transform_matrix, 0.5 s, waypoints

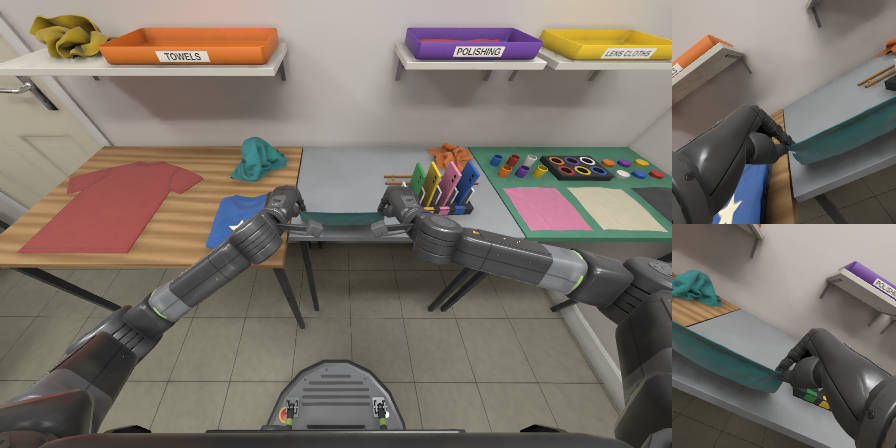R 519 -125 116, 46 23 -86, 88 0 47, 0, tips 7 41 125, 18 47 124, 6 45 63, -10 43 56, -22 42 51. L 519 96 117, 47 -16 -87, -88 -1 -47, 0, tips 10 -47 123, 24 -44 123, 6 -45 63, -10 -42 56, -22 -42 51. Base. Head 0 47. Camera 104 -1 565, 63 0 -78, 0 -100 0
right matrix: -0.108 0.882 0.459 0.519 0.974 0.001 0.227 -0.125 0.200 0.472 -0.859 0.116; gripper: 0.000; thumb: 0.007 0.041 0.125; index: 0.018 0.047 0.124; middle: 0.006 0.045 0.063; ring: -0.010 0.043 0.056; little: -0.022 0.042 0.051
left matrix: -0.071 -0.882 0.466 0.519 -0.987 -0.007 -0.163 0.096 0.147 -0.472 -0.869 0.117; gripper: 0.000; thumb: 0.010 -0.047 0.123; index: 0.024 -0.044 0.123; middle: 0.006 -0.045 0.063; ring: -0.010 -0.042 0.056; little: -0.022 -0.042 0.051
base: 0.000 0.000 0.000
head: -0.001 0.822

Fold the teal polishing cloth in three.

right matrix: -0.067 0.955 0.289 0.519 0.978 0.007 0.207 -0.125 0.196 0.296 -0.935 0.186; thumb: 0.016 0.058 0.120; index: 0.020 0.036 0.119
left matrix: -0.047 -0.954 0.295 0.519 -0.986 -0.003 -0.168 0.096 0.161 -0.299 -0.941 0.187; thumb: 0.016 -0.057 0.120; index: 0.020 -0.036 0.119; little: -0.021 -0.042 0.051
base: -0.001 0.000 0.000
head: -0.005 0.823
